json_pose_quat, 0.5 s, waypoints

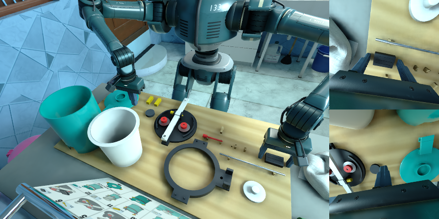R 445 -176 101, 0 0 -100, 2 -100 0, 0. L 463 383 22, 1 0 -100, -2 -100 0, 74. Base. Camera 874 213 583, -62 -36 -70, -42 90 -9
{"right": {"position": [0.445, -0.176, 0.101], "rotation": [0.002, 1.000, 0.012, 0.000], "gripper": 0.000}, "left": {"position": [0.463, 0.383, 0.022], "rotation": [0.001, 1.000, -0.008, 0.005], "gripper": 0.074}, "base": [0.000, 0.000, 0.000]}

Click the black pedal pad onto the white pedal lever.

{"left": {"gripper": 0.033}}
